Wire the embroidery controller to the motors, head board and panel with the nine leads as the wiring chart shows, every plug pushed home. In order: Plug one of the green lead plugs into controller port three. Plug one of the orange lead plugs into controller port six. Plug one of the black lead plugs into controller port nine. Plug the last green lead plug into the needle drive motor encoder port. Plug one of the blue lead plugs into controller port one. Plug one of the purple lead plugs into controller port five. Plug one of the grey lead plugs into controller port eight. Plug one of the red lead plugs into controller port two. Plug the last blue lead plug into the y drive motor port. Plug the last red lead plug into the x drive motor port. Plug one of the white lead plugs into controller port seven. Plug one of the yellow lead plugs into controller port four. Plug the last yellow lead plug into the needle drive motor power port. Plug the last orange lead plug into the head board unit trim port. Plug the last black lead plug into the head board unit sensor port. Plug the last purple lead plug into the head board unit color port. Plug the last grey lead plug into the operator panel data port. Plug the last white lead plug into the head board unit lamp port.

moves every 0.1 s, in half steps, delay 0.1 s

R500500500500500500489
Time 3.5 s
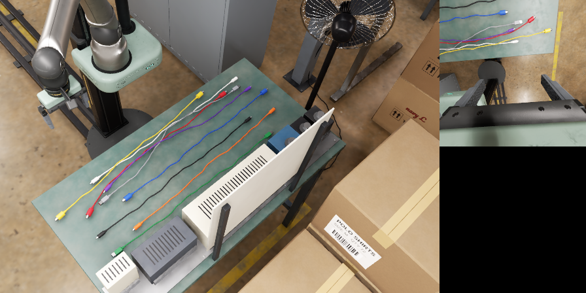C559 R404774435500600500427500432110e407717526

R513514488495504496500
R533534468491508490483
R550554450484512486500
R562568436478516483483
R572574431475518482500
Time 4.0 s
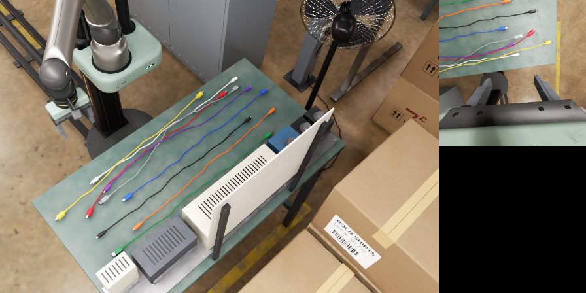C559 R414785425509599488421500439066e408719522

R576578428473518481483
R576578428473518481500
R576578428472518483486
R573576429472518483500
R569572434471518485491
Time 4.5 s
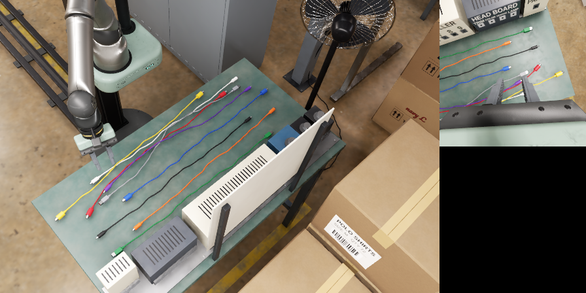C559 R434807405520590462412500453035e412723512

R557562444476516489500
R546548457480512490500
R529530472485508494500
R513512488
hold
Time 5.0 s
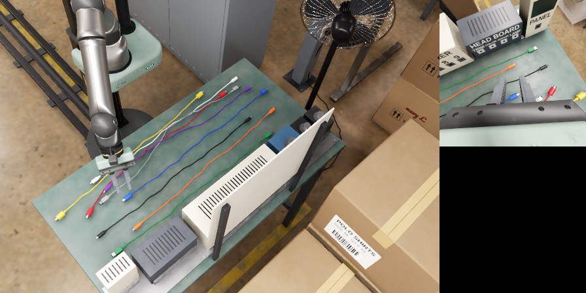C559 R445818395522582447408500462026e416728505

hold
R500502496
R500512472498508499500
R498522448498518499500
R502530437496530499500
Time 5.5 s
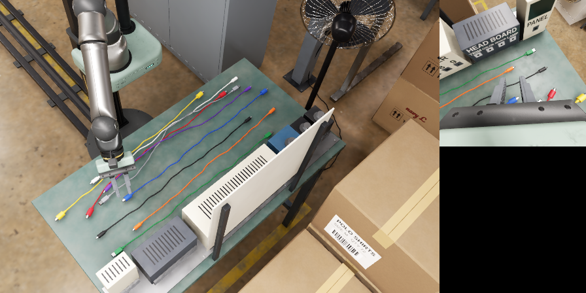C559 R445820389518581445405500468026e419731501

R498530437492540497500
R498526442490546498500
R497522445489550500500
R499520451491550501500
R496520454490550503500
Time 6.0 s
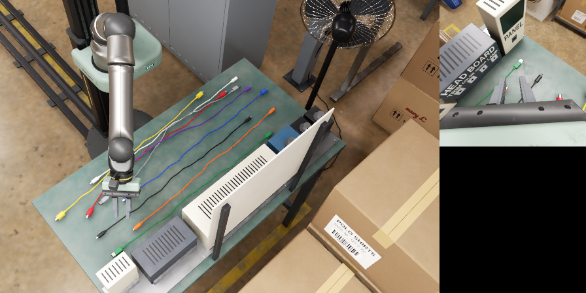C559 R444828373494577437401500510026e443746493

R496520454489552502500
R500522455490550503500
R496528458492546505500
R494534464492542505500
R493540472492532504500
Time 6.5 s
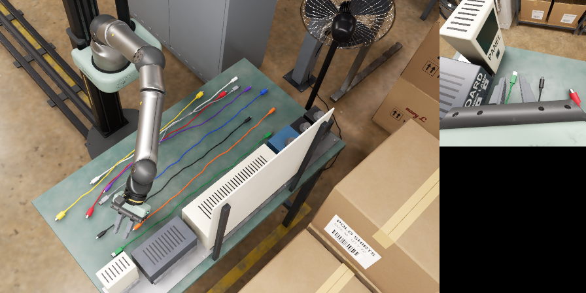C559 R443835362463571441415500553026e461774485

R489542479495522502500
R491526490
R499508497
R500498500500500500500
hold
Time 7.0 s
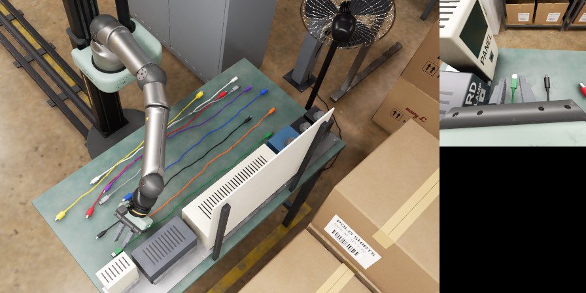C559 R442840359456570443421500561026e461783481

hold
R497520497500502500500
R492540493
R493546491
R498538495
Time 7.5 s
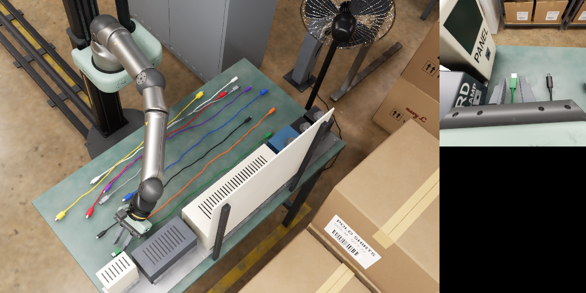C559 R440846358456570444422500562026e460787480

R499530497
R498518499
R499508502
hold
hold
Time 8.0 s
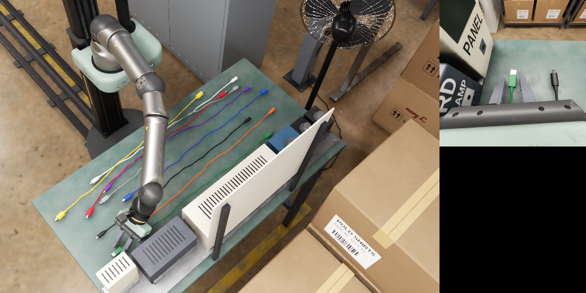C559 R440852357456570444421500562026e460791479

R500500500500500500474
hold
hold
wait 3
R500486500
R500472500500498500500
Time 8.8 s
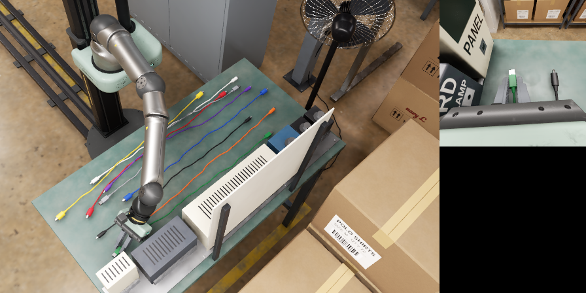C559 R440852357456570444421500562014e460791479

R507474505500484500500
R513488511500468500500
R517496517500456500500
R516496519500450500500
R520496522500446500500
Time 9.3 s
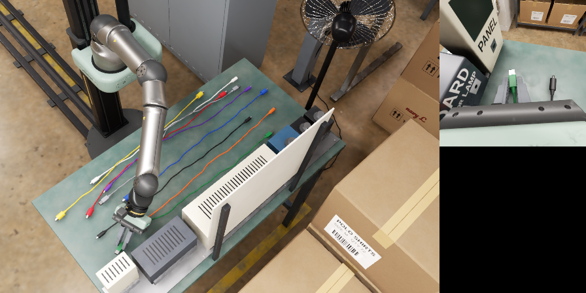C559 R442847359469569435410500543014e461778483

R521496525500446500500
R524496526501446498500
R530498528501444498500
R533496531501444498500
R537496537501444498500
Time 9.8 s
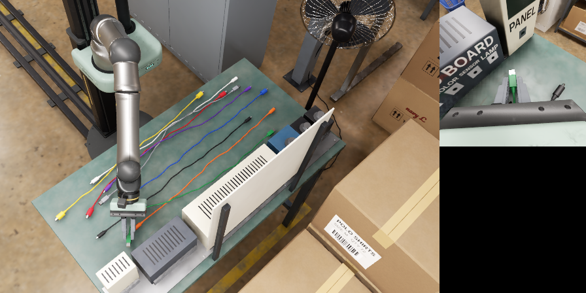C559 R449847367505569428400500493014e438755483

R542496543501444498500
R548496550501446498500
R566494565501450498500
R583494582501456498500
R591496589501468498500
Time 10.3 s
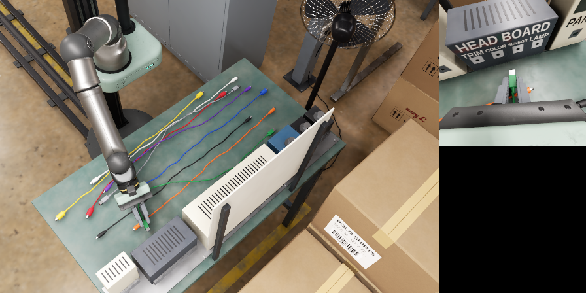C559 R465845383542569441419500442014e403751481

R591496589501482498500
R593496588502492501500
R593496588
R591494587
R591494587
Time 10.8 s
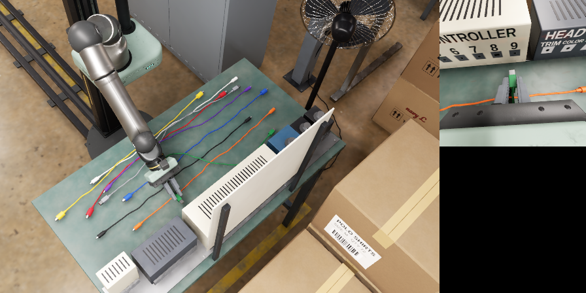C559 R489844405549569447427500432014e416743488

R592494585
R592492585
R593492583
R592492581
R588494569
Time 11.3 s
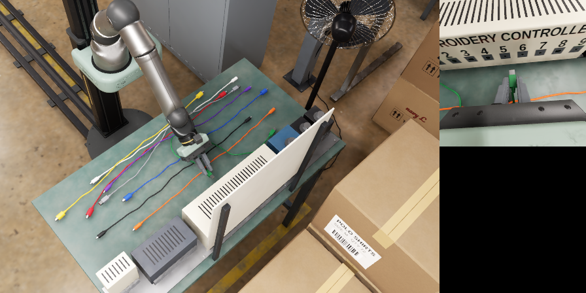C559 R517842431549569447426500432014e448735509

R577496550
R562502517500498500500
R544504491
R522504487
hold
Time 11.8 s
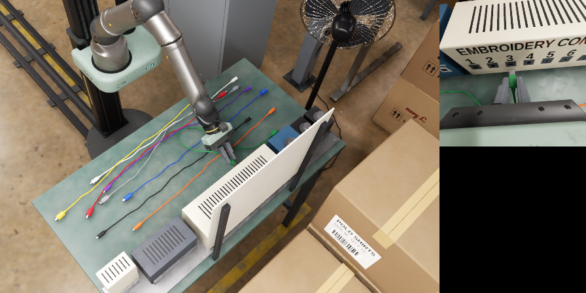C559 R534841438549569447427500432014e459738515

hold
hold
hold
R507500494
R510500489
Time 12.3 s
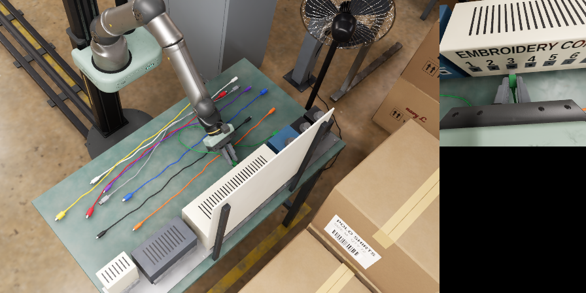C559 R534841438550569447427500432014e460738515

R510500489
R510500489
R516500485
R520500480
R516500485
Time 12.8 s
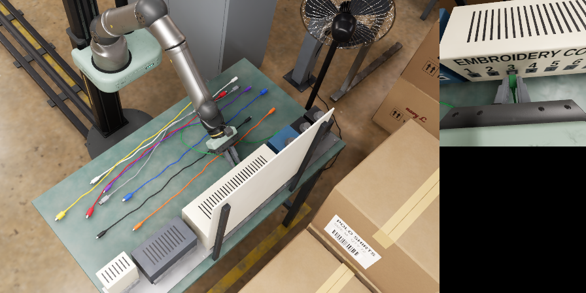C559 R537842434549570447427500432014e462741513

hold
hold
hold
hold
hold
